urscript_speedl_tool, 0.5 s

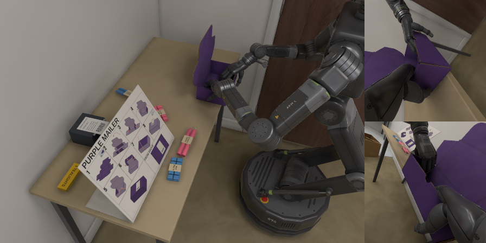R 268 983 1243, -23 96 -14, -88 -27 -39, 76, tips 15 1 124, 21 92 125, 4 92 125, -13 93 121, -28 94 107. L 143 957 1108, -48 85 21, -33 5 -94, 5, tips 17 -38 124, 20 -58 123, 4 -58 124, -12 -60 121, -27 -59 109. Base. Camera 1769, 1 71 70, 100 -1 0

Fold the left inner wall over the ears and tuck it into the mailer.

speedl(in_tool([0.001, -0.001, -0.001, 0.00, 0.00, 0.00]), a=5) # right
rq_move(93) # right
set_thumb([0.000, 0.000, 0.000]) # right
set_index([0.000, 0.000, 0.000]) # right
set_middle([0.000, 0.000, 0.000]) # right
set_ring([0.000, 0.000, 0.000]) # right
set_little([0.000, 0.000, 0.000]) # right
speedl(in_tool([0.015, 0.002, 0.030, 0.01, -0.13, 0.01]), a=5) # left
rq_move(255) # left
set_thumb([-0.003, 0.013, 0.005]) # left
set_index([0.000, -0.008, 0.002]) # left
set_middle([0.000, -0.004, 0.001]) # left
set_ring([-0.002, -0.002, 0.001]) # left
set_little([0.000, 0.000, 0.000]) # left
set_base([0.000, 0.000, 0.000])
